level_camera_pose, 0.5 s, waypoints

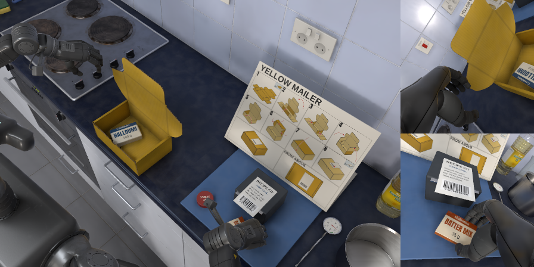R 133 1081 448, -8 98 18, 91 -1 42, 50, tips 16 15 124, 21 80 125, 4 80 125, -13 79 121, -27 76 109. L -359 886 931, 16 96 24, -96 21 -16, 47, tips 15 -15 125, 21 -78 125, 4 -78 125, -12 -78 121, -27 -81 109. Base. Camera 1108, 1 80 61, 100 -1 0
R533770362492598518591499542050t500500500i500500500m500500500r500500500l500500500 L410721483516596524404521484047t500500500i500500500m500500500r500500500l500500500 B500500500

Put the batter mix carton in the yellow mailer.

R530746362492598518590499544035t501516498i500490499m500496499r500497500 L410721483516596524404520484048t500500499m500501500r500501500
